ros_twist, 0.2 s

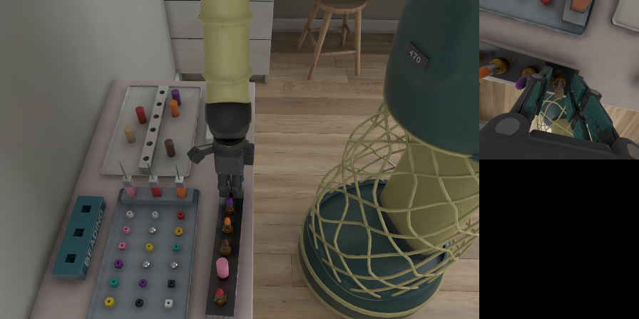R 571 -19 75, 0 0 -100, -41 -91 0, 33. Camera 716 446 796, -20 -57 -79, -94 34 0

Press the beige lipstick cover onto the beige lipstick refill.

twist: {linear: {x: 0.001, y: 0.000, z: 0.076}, angular: {x: 0.00, y: 0.00, z: 0.00}}
gripper: {position: 0.034}
